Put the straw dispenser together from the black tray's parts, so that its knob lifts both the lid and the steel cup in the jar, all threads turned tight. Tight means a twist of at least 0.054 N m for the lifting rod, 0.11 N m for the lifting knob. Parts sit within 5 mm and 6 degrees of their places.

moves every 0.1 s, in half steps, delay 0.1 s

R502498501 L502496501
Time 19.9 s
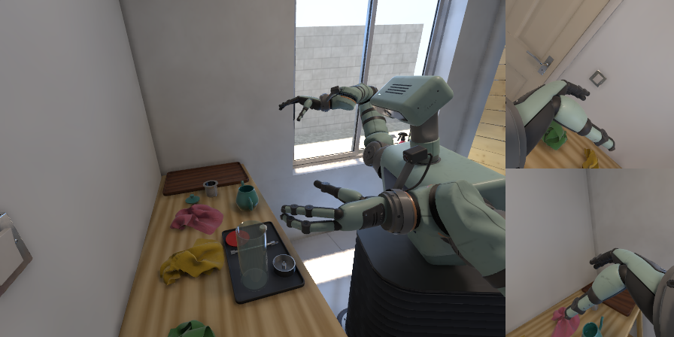C523 R528535460419546464446464576080t513490603i518589604m503590605e623532515 L515546328425501566566495575080t513510603i518411604m503411605e598580263

R504492501e503492497 L504492501
R506478500e514474492 L506478500e498490501
R508464500501500502500e525452484 L508464500501500502500e500476500
R511452501e528438481 L508454500e502460501
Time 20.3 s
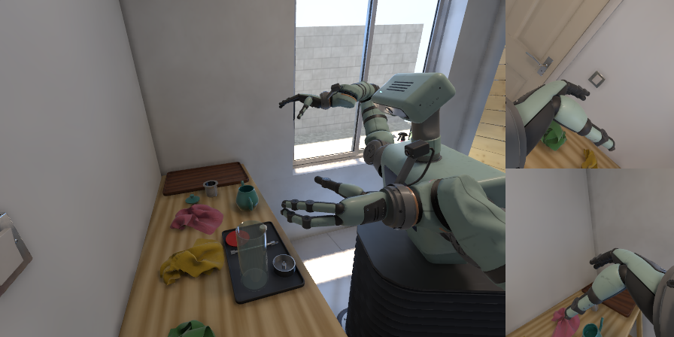C523 R529532460419546464446464576080t513490603i518589604m503590605e625529514 L515543328425501566566495575080t513510603i518411604m503411605e598579263

R509444502e527432479 L508444500e502448501
R504448501e521432479 L504446501e504446501
R501456502e517436480 L500454500e506448500
R499458502e514440483 L498458501e508450500
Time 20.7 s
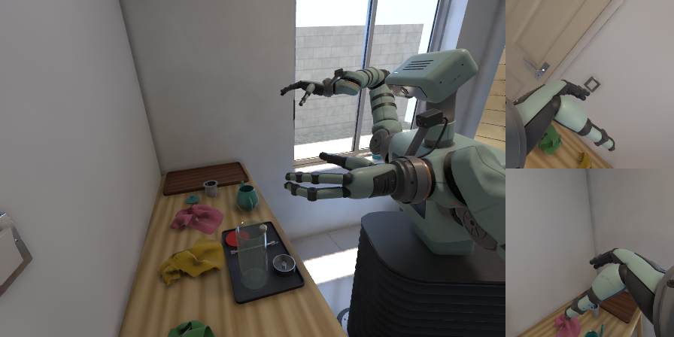C523 R530521460419546464446464576080t513490603i518589604m503590605e631515509 L517532328425500566566495575080t513510603i518411604m503411605e598569263

R501460502e512442486 L501460502e508452500
R502460501e512442486 L502458501e508452500
R502460501e511444486 L502460499e508452500
R502458501e509446487 L502460499e506454500
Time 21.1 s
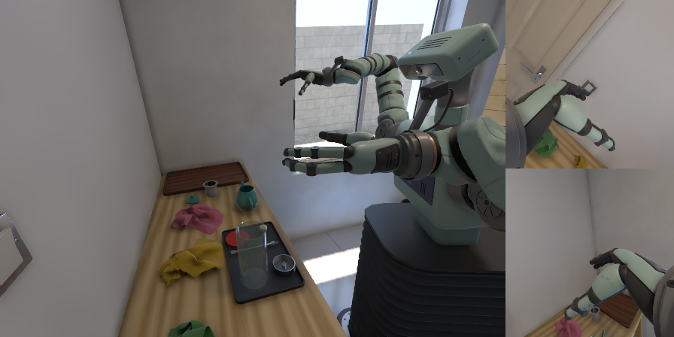C523 R529512460419546464446464576080t513490603i518589604m503590605e634502506 L516523328425500566566495575080t513510603i518411604m503411605e600558263

R500460500e506446486 L501460502e506454500
R498462501e506446486 L501462502e504454501
R499464502e505448488 L498464501e504456501
R501470502e503450491 L498468501e504462501
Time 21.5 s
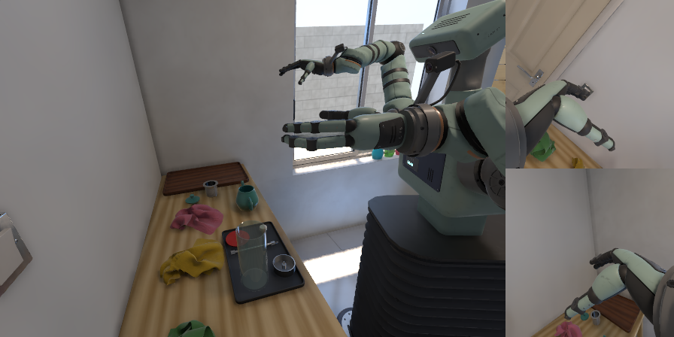C523 R529504460419546464446464576080t513490603i518589604m503590605e635490503 L516516328425500566566495575080t513510603i518411604m503411605e601548263

R501482502e500460492 L501482502e502476501
R501494502499500498500 L501494502499500498500e500490500
Le498498501
hold
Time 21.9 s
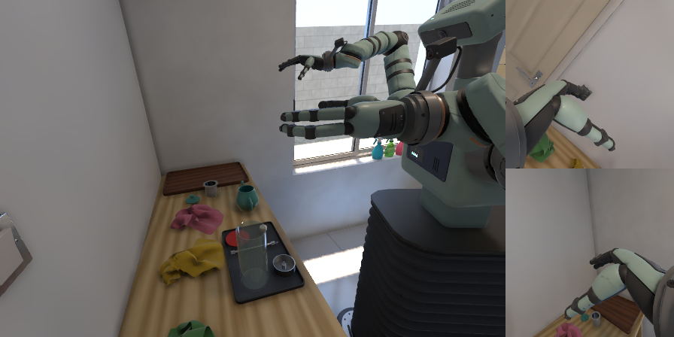C523 R529501460419547464446465576080t513490603i518589604m503590605e636482501 L515512328425501566566494575080t513510603i518411604m503411605e602542263

R501494502
hold
B500498503
B501492513
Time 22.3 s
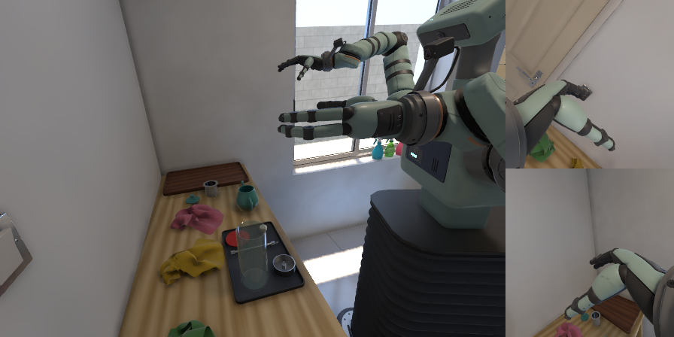C523 R528501460419547464446465576080t513490603i518589604m503590605e636483501 L515512328425501566566494575080t513510603i518411604m503411605e602542263

B502482530
B503472546
R503500516 B504464557
B505460563
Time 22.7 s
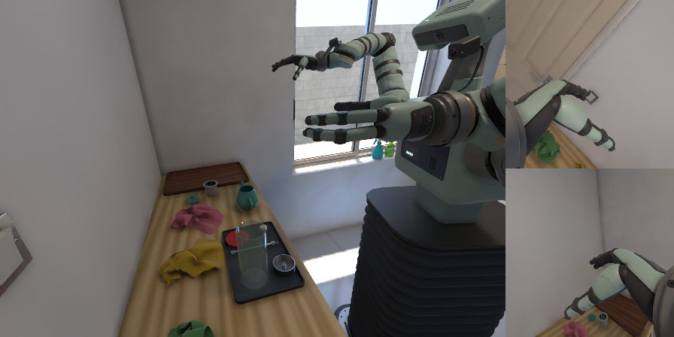C523 R523501456422547458440464571080t513490603i518589604m503590605e627483508 L521513324420501560560494580080t513510603i518411604m503411605e613542268

B506460564
B505463560
B504469550
B503478536
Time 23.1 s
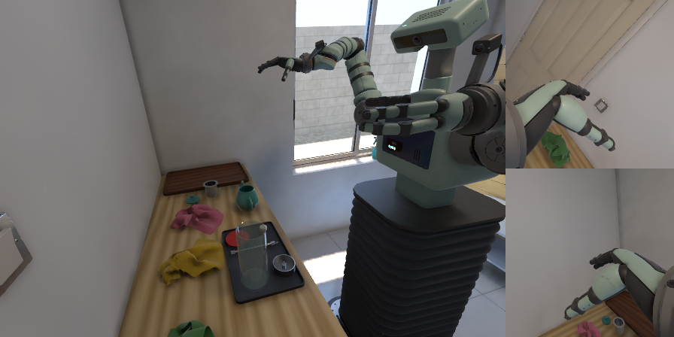C523 R511501454433546442426465558080t513490603i518589604m503590605e604483522 L536512324409501542542495591080t513510603i518411604m503411605e636542284

B501488519
hold
hold
hold
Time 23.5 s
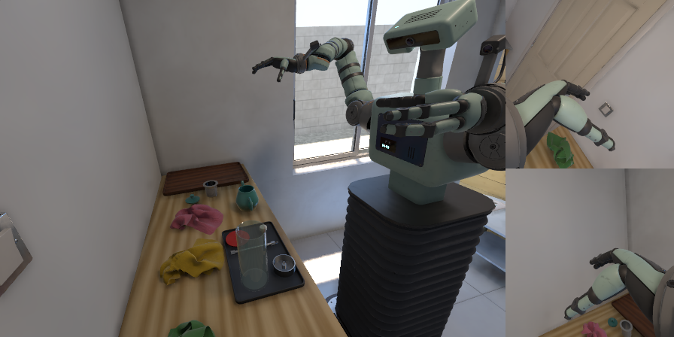C523 R508501451436547439423465554080t513490603i518589604m503590605e596482525 L540512323407501537537494593080t513510603i518411604m503411605e644543291

hold
hold
hold
hold
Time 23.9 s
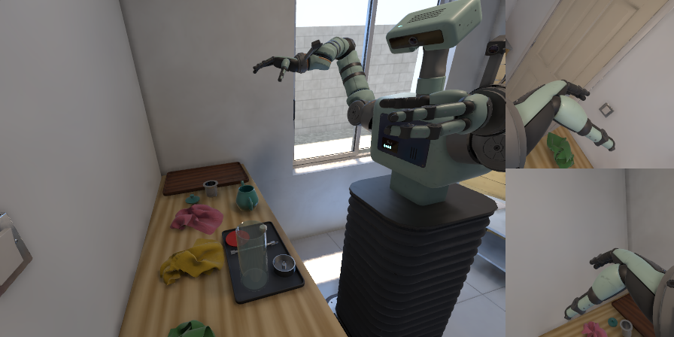C523 R509501450436547439423464554080t513490603i518589604m503590605e596483525 L540512322407501537537494593080t513510603i518411604m503411605e644542290

hold
hold
hold
L498500507496504499500
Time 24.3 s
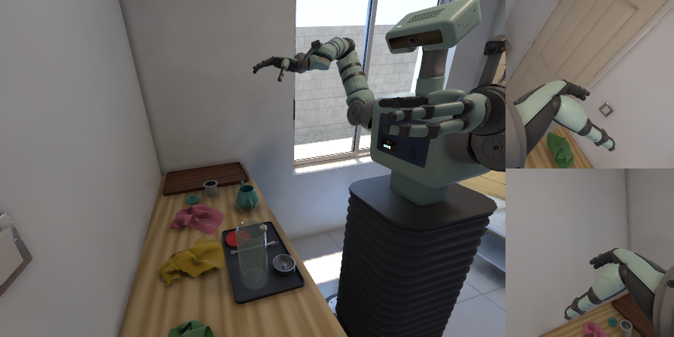C523 R508501451436547439423464554080t513490603i518589604m503590605e596483526 L540512322407501537537494593080t513510603i518411604m503411605e644542290

L487510519484510496500
L474522533472520492500e487496500
L464534548460530491500e482502497
L462548561448538493500e479500498
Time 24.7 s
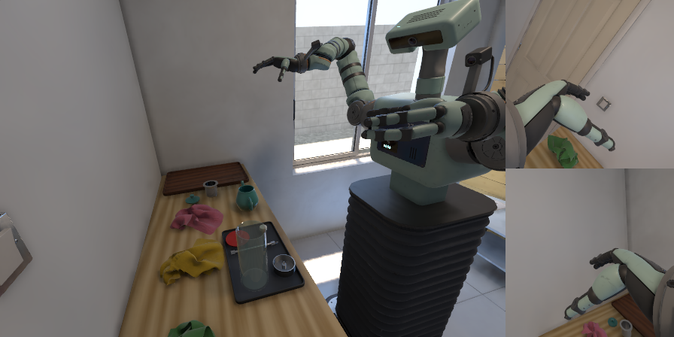C523 R508501451436547439423465554080t513490603i518589604m503590605e596483525 L536517327412511546547506588080t513510603i518411604m503411605e642542290

L462562570439546493500e477494499
L469570576434554497500
L479578577432558504500
L492584571434560511500
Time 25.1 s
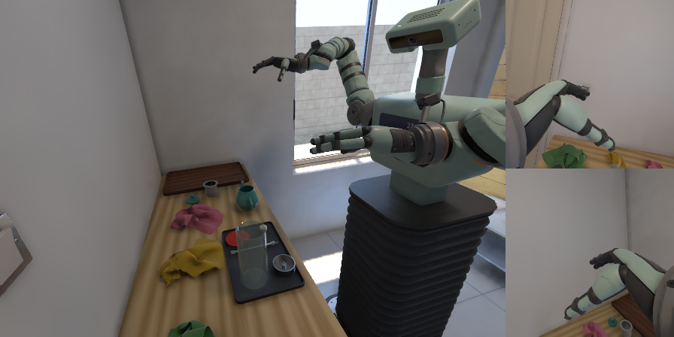C523 R508501451436547439423464554080t513490603i518589604m503590605e596482525 L529530341430536561571535561080t513510603i518411604m503411605e637540290

L504584561439560518500
L515578550447556524500
L522570537454550528500
Re502500499 L526560525461544529500e488480502
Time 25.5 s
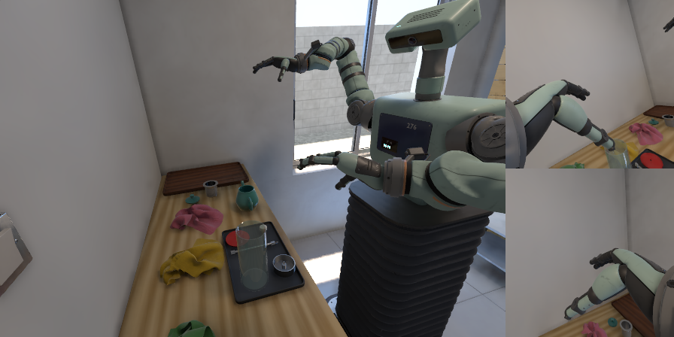C523 R508501451436547439423465554080t513490603i518589604m503590605e596482526 L530551355452559565577563499080t513510603i518411604m503410605e632538290

Re502500499 L529548519471536528500e490478501
L526534511480528523500e490482503
L521522506484520517500e492490502
L512512505491512511500e494494502
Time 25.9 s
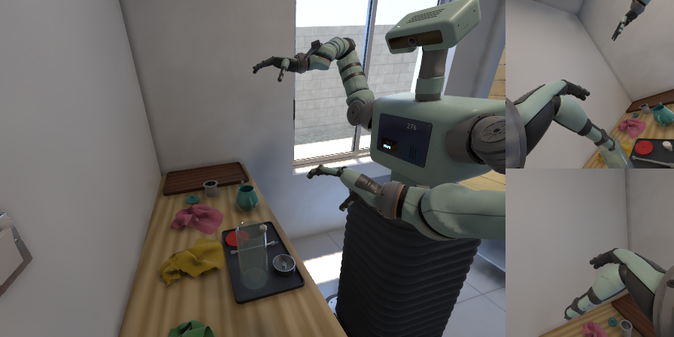C523 R508501451436547439423465554080t513490603i518589604m503590605e596482525 L535561358456563564560574468080t513510603i518411604m503410605e630535290

L505504503
hold
hold
hold
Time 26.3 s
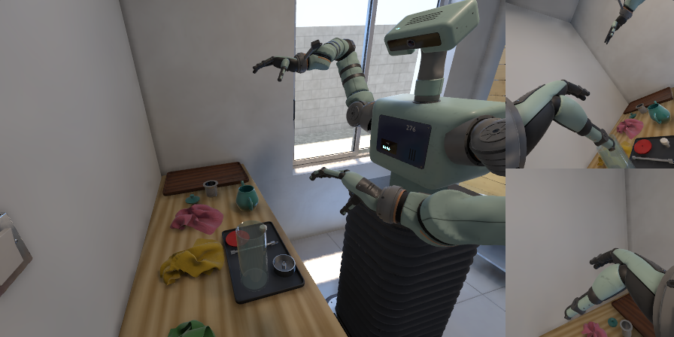C523 R508501451436547439423465554080t513490603i518589604m503590605e596484525 L536563359456563564556575464080t513510603i518411604m503410605e630534290

hold
hold
L502496501
L503494503
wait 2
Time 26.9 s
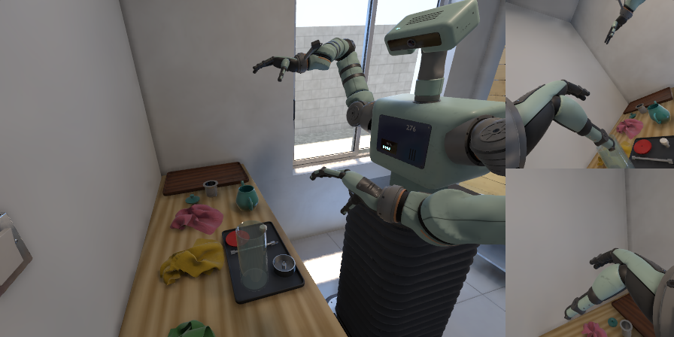C523 R508501451436547439423465554080t513490603i518589604m503590605e596484525 L536562359456563564556575464080t513510603i518411604m503410605e630534290

hold
hold
R502502506494500495500
R501510510486500489500e500506506 L502498501
R502516514478502482500e503506510
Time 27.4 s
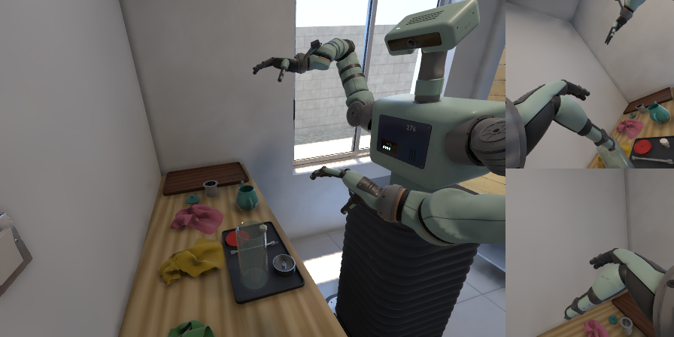C523 R508502451437546438423468555080t513490603i518589604m503590605e596484526 L536562359456563564556575464080t513510603i518411604m503410605e630534290

R503524518469502474500e501512516
R506530519459502466500e501518523
R507536517448502457500e500522527
R512538513437502450500e498526530
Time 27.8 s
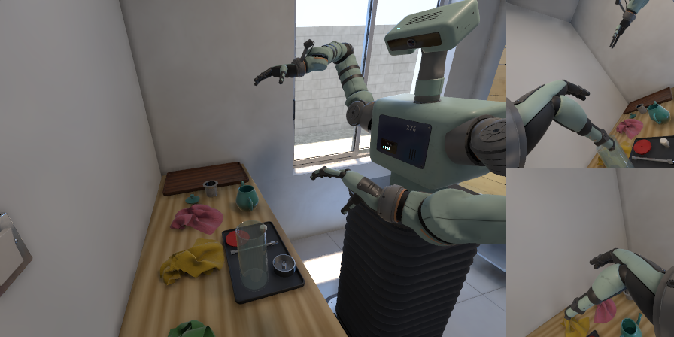C523 R509508454446541426420501560080t513490603i518589604m503590605e596487530 L536562359456563564556575464080t513510603i518411604m503410605e630534290

R515538508427504445500e497532532
R519534501420504441500e493536533
R519528492410506435500e488540535
R519518486403506429500e483542534 L502496501
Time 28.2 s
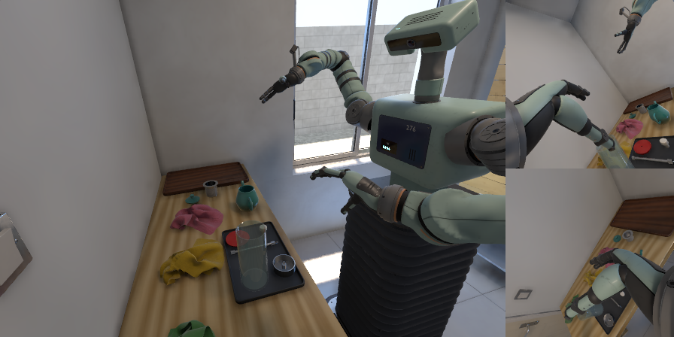C523 R512515454455513411436565541080t513490603i518589604m503590605e596494537 L536562359456563564556575464080t513510603i518411604m503410605e630534290

R516510485397508422500e478548532
R512502484396510416500e474552531
R504498484394512413500e466552527
R494498487397514408500e463552522
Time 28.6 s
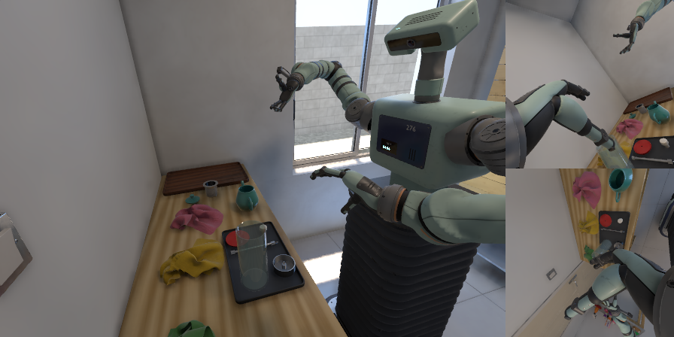C523 R514516451444473422490596475080t513490603i518589604m503590605e591504544 L536562359456563564556575464080t513510603i518411604m503410605e630534290

R486504489400516403500
R478514488407516398500
R475526487415518396500
R476542484425518395500
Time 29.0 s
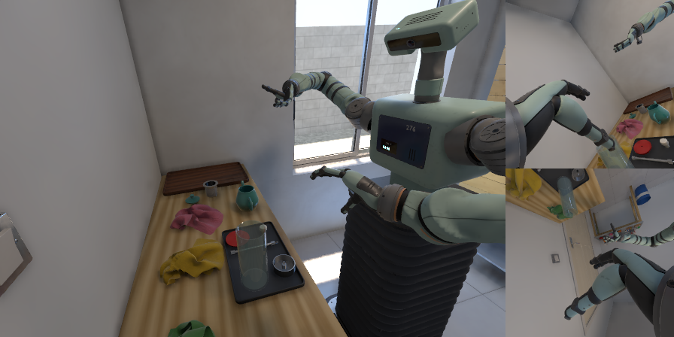C523 R509519449415480452538540416080t513490603i518589604m503590605e583515548 L536562359456563564556575464080t513510603i518411604m503410605e630534290

R481554479435518394500
R488566474446518395500e450528488
R498576471458516400500
R508580471467514405500
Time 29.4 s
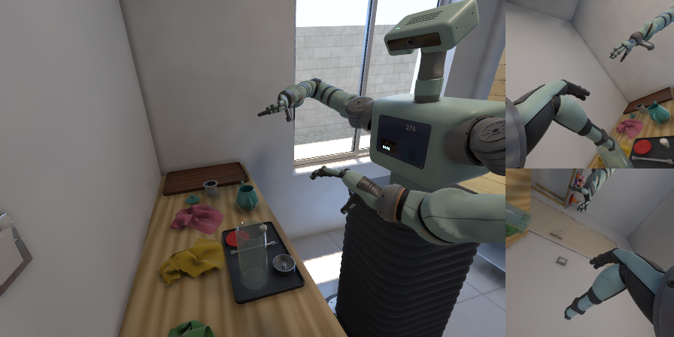C523 R505534444413532463526468409080t513490603i518589604m503590605e572522546 L536562359456563564556575464080t513510603i518411604m503410605e630534290

R518576470476514411500
R527570471483514422500
R532564474490512432500
R533554478495508441500
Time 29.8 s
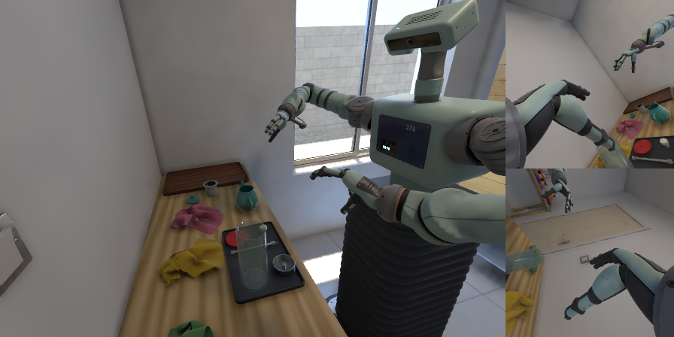C523 R509552437443573462488447416080t513490603i518589604m503590605e563526543 L536562359456563564556575464080t513510603i518411604m503410605e630534290

R530542483498506452500e479496485
R524530489500504465500
R517518495499504477500
R510506499499502490500
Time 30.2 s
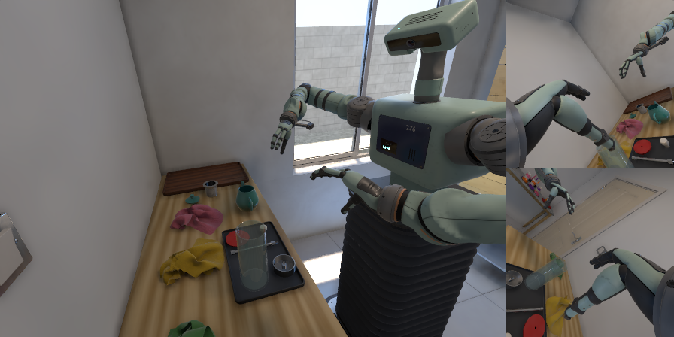C523 R516562434468587463468453418080t513490603i518589604m503590605e558527540 L536562359456563564556575464080t513510603i518411604m503410605e630534290

hold
hold
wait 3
R502494501
R504494501
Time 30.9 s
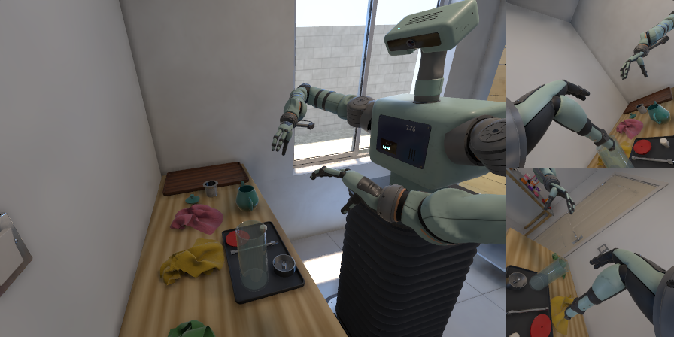C523 R516562434470588463466453418080t513490603i518589604m503590605e558527539 L536562359456563564556575464080t513510603i518411604m503410605e630534290

hold
hold
hold
R498508499502498499500t500505501i500495501m500495500 L497514503
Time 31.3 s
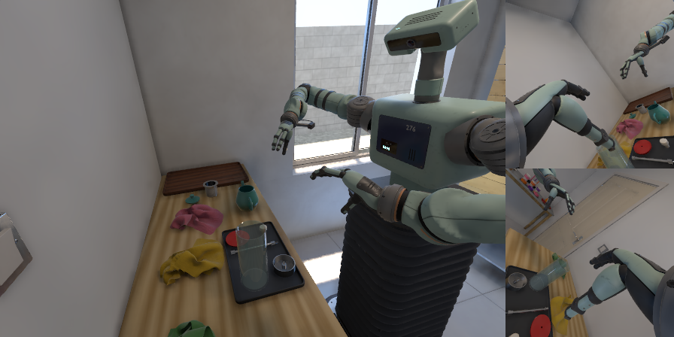C523 R517562434470588463466453418080t513490603i518589604m503590605e558527540 L536562359456563564556575464080t513510603i518411604m503410605e630534290

R494520493506494498500t500510501i500490501m500489500 L491534505
R487536485508490498500t500511501i500488501m500488500 L482562503500502500500
R481550479510486497500t500513500i500488500m500488500 L476586503502506499500
R478560475513482496500t500512500i500489500m500488500 L470602503502508501500
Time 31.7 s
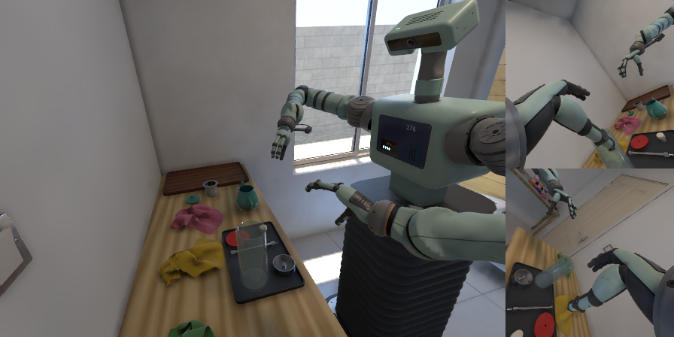C523 R514569432473590465470458414066t513500605i518578606m503579605e555529537 L533573360457563565555575464080t513510603i518411604m503410605e626540290

R478562475513482496500t500512500i500489500m500488500 L467608502502508501500
R479564477513482496500t500513500i500489500m500488500 L467608502502510499500
R479564477513482496500t500511500i500488500m500488500 L470606505504514499500
R479562477513482496500t500510500i500494500m500490500 L473598506504514499500e431552533
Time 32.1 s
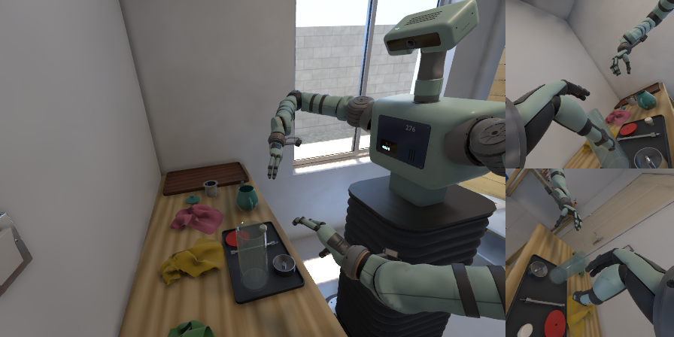C523 R509583426481594471481468407037t513514605i518564606m503564605e546533529 L526597360462561570552576462080t513510603i518411604m503410605e615556293

R479564477513482496500t500503500i500494500m500495500 L473588506504514499500
R478564475513482496500t500503500i500496500m500497500 L478564504502512499500
R478564475513482496500t500503499i500496499m500498499 L489540503499508498500
R478562475513482496500t501514496i500490497m500494498 L496516501
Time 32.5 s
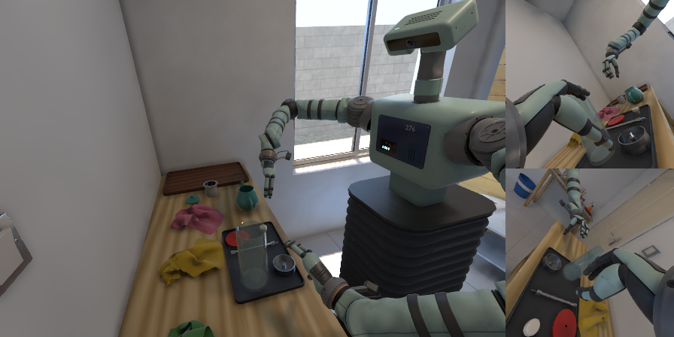C523 R504598421489597479494478403023t513520605i518557606m504557605e538541519 L520615361470559575548577459080t513510603i518411604m503410605e602567300

R478562475513482496500t500503499i500498499m500499499 L500502500500500500500
R480564477514482498500t501510497i500494498m500497499
R478564475512482498500t499495502i500505501m500502501
R476564476513482496500 L502496501
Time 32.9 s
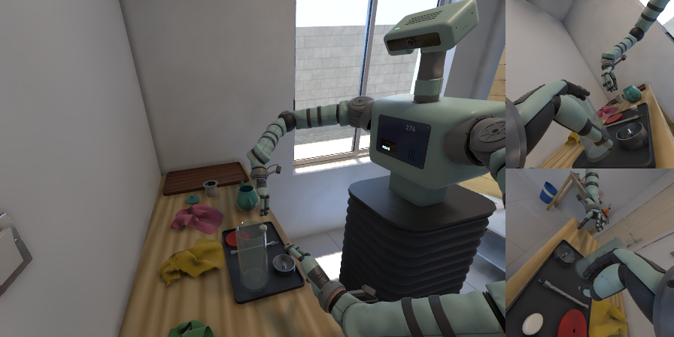C523 R499613416495599487507488401010t513529602i518550604m504553604e533552507 L520616361471559575548577459080t513510603i518411604m503410605e600569302

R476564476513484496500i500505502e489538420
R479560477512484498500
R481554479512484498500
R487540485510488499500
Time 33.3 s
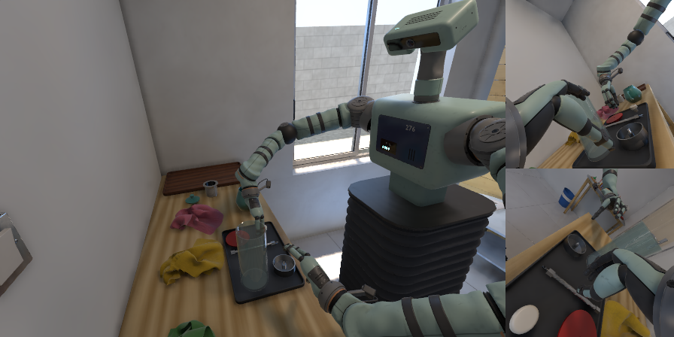C523 R494628410499600496521496402019t512524605i518556605m504555605e530562490 L520616361471559575549577458080t513510603i518411604m503410605e600569302

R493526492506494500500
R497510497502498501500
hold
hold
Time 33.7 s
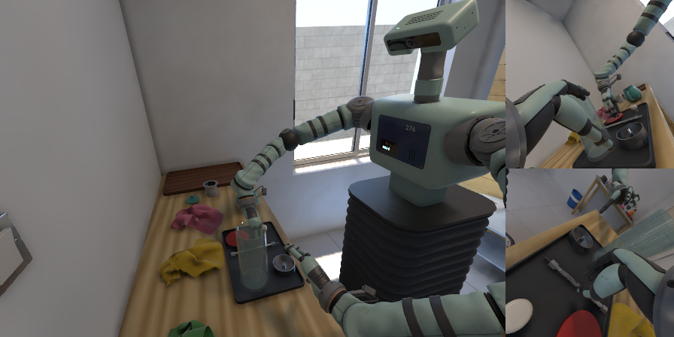C523 R492633408500600500525500403019t512524605i518556606m504555605e531566480 L520616361471559575549577459080t513510603i518411604m503410605e600569302

hold
hold
R504496493497496505500
R505496482495494512500
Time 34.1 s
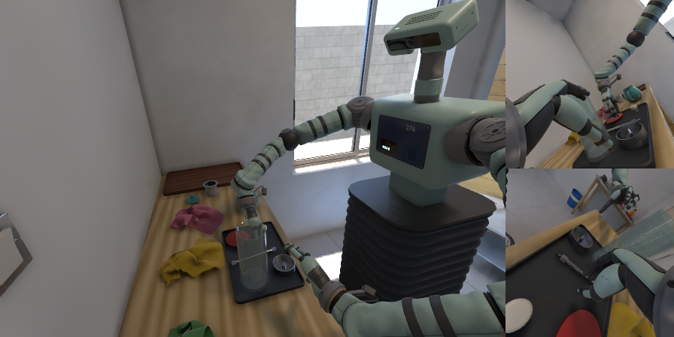C523 R492633408500600500526500403019t512524605i518556606m504555605e531566480 L520616361471559575549577459080t513510603i518411604m503410605e600569302

R508496471493490519500
R510494464492486523500
R507494469494488521500
R506496477494492516500
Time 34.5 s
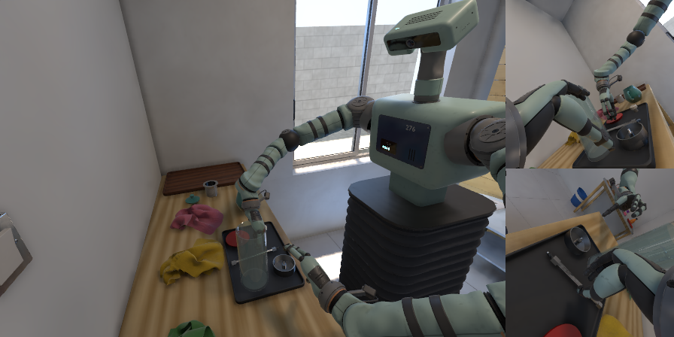C523 R493633401486599495534500406019t512524605i518556606m504555605e531567479 L520616361471559575549577459080t513510603i518411604m503410605e600569302

hold
hold
hold
R502496501
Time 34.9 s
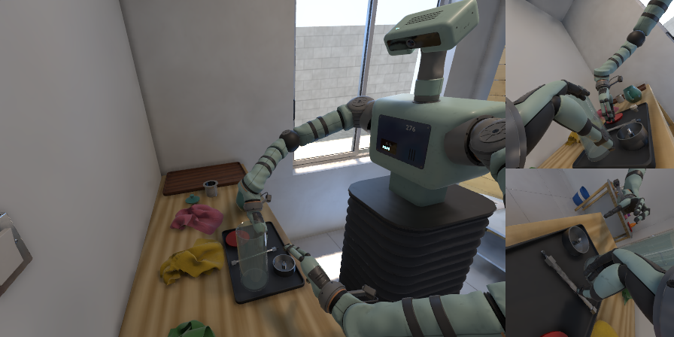C523 R493633399481598493536500407019t512524605i518556606m504555605e531567479 L520616361471559575549577459080t513510603i518411604m503410605e600569302

hold
hold
hold
R503506503
R503516503501498502500
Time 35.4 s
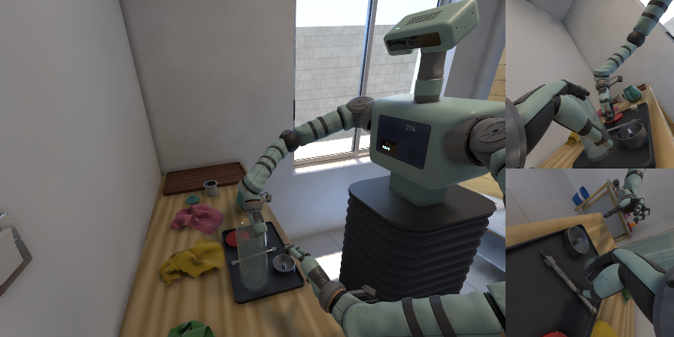C523 R493633398481598493536500407019t512524605i518556606m504555605e531567479 L520616361471559575549577459080t513510603i518411604m503410605e600569302

R503524503
R503528503
R503526503
R502522501
